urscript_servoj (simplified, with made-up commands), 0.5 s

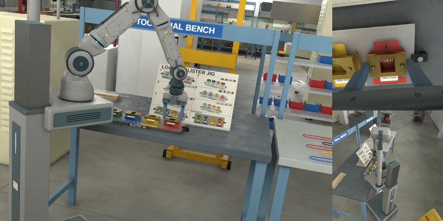R joints 22 39 -2 115 4 27 -63, 475 -182 896, 0 1 -100, 58 -81 -1, 70. Torso joints 593. Base. Camera -796 -1470 1423, 66 70 -26, 74 -66 11
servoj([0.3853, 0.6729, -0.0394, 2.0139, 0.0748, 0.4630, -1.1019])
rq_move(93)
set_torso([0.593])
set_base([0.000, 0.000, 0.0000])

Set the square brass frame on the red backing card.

servoj([0.3851, 0.6755, -0.0401, 2.0140, 0.0781, 0.4599, -1.0966])
rq_move(59)
